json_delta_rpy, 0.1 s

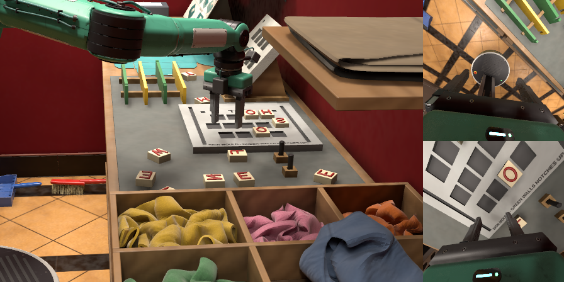R 586 -475 76, 1 -1 -100, 45 -89 1, 56. L 359 83 284, 0 0 -100, 17 -99 0, 110. Base. Camera -251 -1805 636, 48 80 -37, 87 -50 4

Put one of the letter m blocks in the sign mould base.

{"right": {"position": {"x": -21.7, "y": -16.4, "z": 0.2}, "rotation": {"roll": 0.2, "pitch": 0.3, "yaw": 6.7}}}
